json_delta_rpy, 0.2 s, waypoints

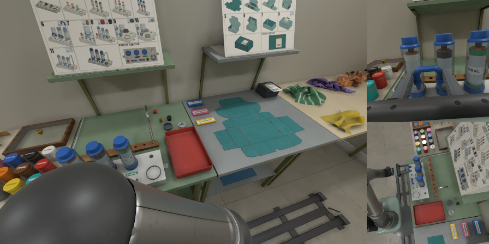R 291 396 143, 100 2 0, 2 -100 0, 53. Base. Camera 12 127 603, 70 -20 -69, -28 -96 0

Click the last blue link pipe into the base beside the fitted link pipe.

{"arm": {"position": {"x": -0.5, "y": -0.5, "z": -64.2}, "rotation": {"roll": 0.0, "pitch": 0.1, "yaw": 0.0}, "grip": 0.40}, "base": {"forward": 0.1, "left": 0.4, "turn_left": 0.0}}
